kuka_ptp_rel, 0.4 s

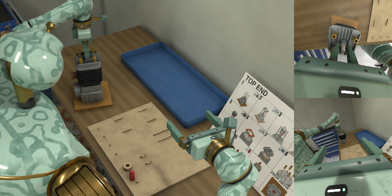R joints 25 51 5 122 -77 73 -57, 423 -200 389, 24 97 -7, 97 -24 -9, 110. L joints 77 62 -53 80 127 -134 -145, 513 472 234, 1 0 -100, -47 -88 0, 24. Torso joints 312. Base. Camera -153 -722 1109, 49 60 -64, 77 -64 -1

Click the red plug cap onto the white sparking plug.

L: PTP_REL {A1 0.89, A2 0.33, A3 0.09, A4 0.35, A5 1.03, A6 -0.85, A7 -0.30}
